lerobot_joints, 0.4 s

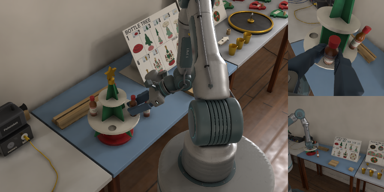R joints 50 51 127 94 56 3, 451 -187 142, 68 47 -56, 56 -83 -1, 28. Torso joints 288. Base. Camera -177 644 1074, 43 -63 -65, -83 -56 0
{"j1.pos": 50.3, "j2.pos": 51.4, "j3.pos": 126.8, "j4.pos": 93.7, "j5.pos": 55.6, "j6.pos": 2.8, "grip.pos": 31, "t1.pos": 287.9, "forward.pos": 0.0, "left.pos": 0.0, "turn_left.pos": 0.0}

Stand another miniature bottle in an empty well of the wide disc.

{"j1.pos": 50.2, "j2.pos": 51.8, "j3.pos": 126.8, "j4.pos": 94.2, "j5.pos": 55.6, "j6.pos": 2.2, "grip.pos": 26, "t1.pos": 288.0, "forward.pos": 0.0, "left.pos": 0.1, "turn_left.pos": 0.0}
